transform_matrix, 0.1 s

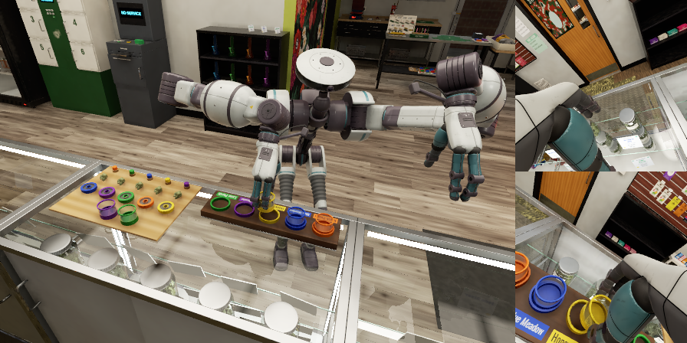R 712 -257 101, -1 -1 -100, 94 -33 0, 46, tips 21 21 153, 30 88 155, 6 87 155. L 832 173 264, 0 0 -100, -100 0 0, 119, tips 21 14 152, 30 -130 154, 6 -130 154. Base. Camera 1462 -301 678, -84 2 -54, 1 100 2
right matrix: 0.334 0.943 -0.008 0.712 0.943 -0.334 -0.007 -0.257 -0.009 -0.005 -1.000 0.101; gripper: 0.046; thumb: 0.021 0.021 0.153; index: 0.030 0.088 0.155; middle: 0.006 0.087 0.155
left matrix: 0.000 -1.000 -0.001 0.832 -1.000 0.000 0.000 0.173 0.000 0.001 -1.000 0.264; gripper: 0.119; thumb: 0.021 0.014 0.152; index: 0.030 -0.130 0.154; middle: 0.006 -0.130 0.154
base: 0.000 0.000 0.000

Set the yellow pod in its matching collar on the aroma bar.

right matrix: 0.333 0.943 -0.007 0.712 0.943 -0.334 -0.003 -0.256 -0.005 -0.006 -1.000 0.101; gripper: 0.031; thumb: 0.023 0.042 0.150; index: 0.030 0.076 0.152; middle: 0.006 0.079 0.153
left matrix: 0.000 -1.000 0.000 0.832 -1.000 0.000 0.000 0.172 0.000 0.000 -1.000 0.264
